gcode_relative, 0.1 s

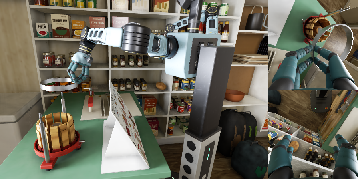R 375 -166 358, 0 0 -100, 0 100 0, 112, tips 19 -66 131, 19 66 131, -19 66 131, -19 -66 131. L 239 609 303, -2 38 -92, -6 92 38, 0, tips 18 5 131, 19 -7 130, -19 -7 130, -19 6 131. Base. Camera -519 825 507, 76 -57 -31, -59 -81 3

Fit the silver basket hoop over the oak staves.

T2 G91 G1 X-7.3 Y8.2 Z-3.8 A0.1 B0.1 C2.1 S0.0
